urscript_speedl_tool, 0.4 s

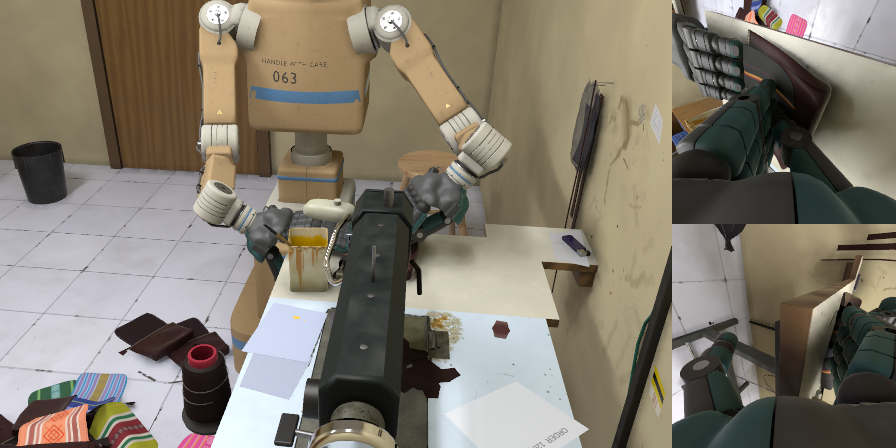R -30 711 1151, 85 52 -11, 52 -85 -4, 148, tips 0 -84 180, 43 90 181, 14 90 181, -14 90 181, -43 90 181. L 132 638 1109, -61 79 -8, 78 62 9, 0, tips 0 -14 184, 43 -23 197, 14 -23 197, -14 -23 197, -43 -22 197. Camera 1419, 0 47 88, 100 0 0

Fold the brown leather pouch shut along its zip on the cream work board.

speedl(in_tool([0.000, -0.001, 0.001, 0.00, 0.00, 0.00]), a=5) # right
rq_move(45) # right
set_thumb([0.000, 0.000, 0.000]) # right
set_index([0.000, -0.012, 0.001]) # right
set_middle([0.000, -0.014, 0.001]) # right
set_ring([0.000, -0.014, 0.001]) # right
set_little([0.000, -0.014, 0.001]) # right
speedl(in_tool([0.000, 0.000, 0.000, 0.00, 0.00, 0.00]), a=5) # left
rq_move(255) # left
set_thumb([0.000, 0.003, 0.000]) # left
set_index([0.000, 0.013, -0.008]) # left
set_middle([0.000, 0.015, -0.008]) # left
set_ring([0.000, 0.015, -0.008]) # left
set_little([0.000, 0.013, -0.010]) # left
